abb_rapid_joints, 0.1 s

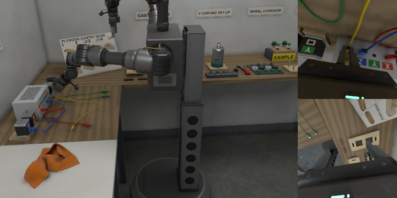R joints -6 134 15 117 -72 41 132, 370 -468 1165, 0 0 -100, 0 -100 0, 110. L joints 93 -13 -120 57 -56 -23 -14, 717 -33 900, 68 5 -73, -6 100 1, 12. Torso joints 717. Base. Camera 89 1452 1628, 3 -89 -45, -100 -2 -3
T_ROB_R: MoveAbsJ [-6.0,133.7,15.3,117.1,-72.0,40.7,132.4], vmax, fine, tool0;
T_ROB_R: g_MoveTo 110.0;
T_ROB_L: MoveAbsJ [93.0,-13.3,-119.8,56.7,-56.0,-23.0,-13.8], vmax, fine, tool0;
T_ROB_L: g_MoveTo 11.9;
Set_torso [717.1];
Set_base [0.0,0.0,0.0];

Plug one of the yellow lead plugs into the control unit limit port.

T_ROB_R: MoveAbsJ [-7.3,134.1,15.4,116.1,-71.6,40.7,132.0], vmax, fine, tool0;
T_ROB_L: MoveAbsJ [91.5,-14.1,-120.7,51.7,-53.2,-22.7,-17.2], vmax, fine, tool0;
T_ROB_L: g_MoveTo 0.0;
